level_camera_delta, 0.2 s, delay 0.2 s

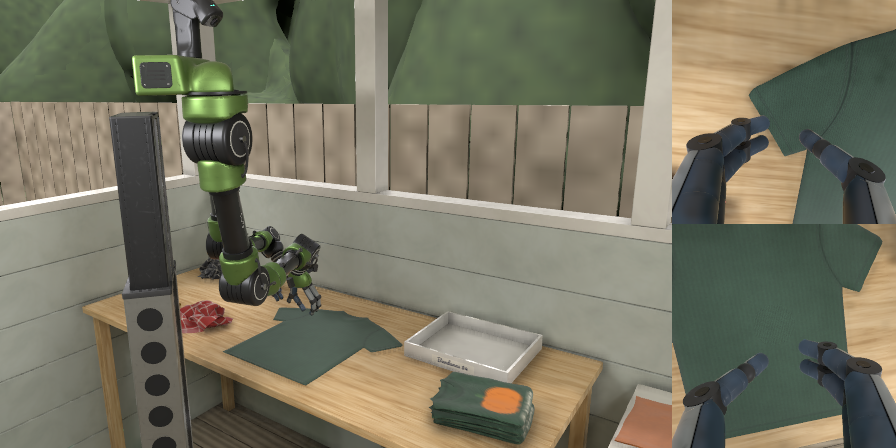R -109 719 1708, 23 97 11, 75 -10 -65, 32, tips 0 -25 145, 12 24 147, -12 24 147. L -216 792 1989, 0 100 0, 80 0 -61, 31, tips 0 25 145, 12 -23 147, -12 -23 147. Base. Camera 1659, -1 25 97, 100 2 0

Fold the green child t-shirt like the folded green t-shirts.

R399537508497497511501t500500501i500500500m500500500 L501507502500500500501t500500500i500500500m500500500 B500500500
